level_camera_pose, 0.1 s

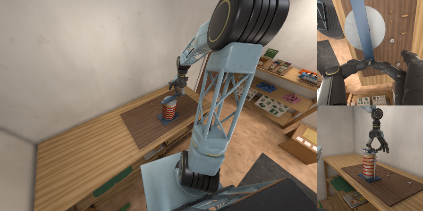R 167 608 682, 0 100 0, -37 0 93, 10, tips 0 -19 158, 30 94 176, 0 14 161, -30 94 176. Head -17 48. Camera 885, 0 74 67, 100 0 0
R542652421500600500463500593010t500500500i500500500m500500500r500500500 E500500

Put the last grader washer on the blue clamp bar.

R542652421500600500463500593000t500501500m500499500
